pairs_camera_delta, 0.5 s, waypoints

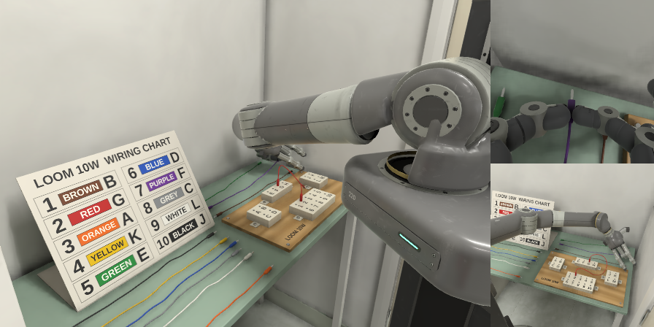R 136 -18 1396, 42 46 78, 87 5 -49, 1, tips 0 -14 158, 30 94 176, 0 10 161, -30 98 175. Base. Camera 562, 1 -92 -38

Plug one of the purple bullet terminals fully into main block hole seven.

position x=+4 y=-30 z=-33 rotation rx=-7.2 ry=+5.5 rz=+8.0 grip=-1 thumb thumb_x=+0 thumb_y=+6 thumb_z=-3 index index_x=+0 index_y=+1 index_z=+0 middle middle_x=+0 middle_y=-10 middle_z=-6 ring ring_x=+0 ring_y=+0 ring_z=-1 | base forward=+0 left=+0 turn_left=+0.0
